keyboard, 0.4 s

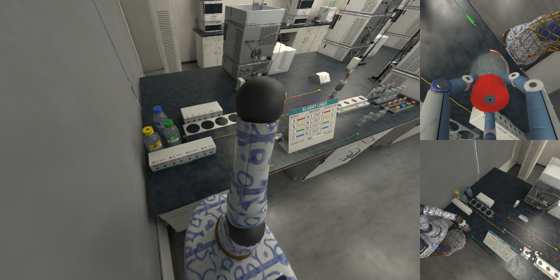R 242 601 459, 0 100 0, -78 -1 -63, 43, tips 0 -31 145, 26 14 146, -24 14 146. Base. Camera 798, 0 75 66, 100 0 0

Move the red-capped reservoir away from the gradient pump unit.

> z19 thumb 0 -14 1 index 11 6 0 middle -14 7 1
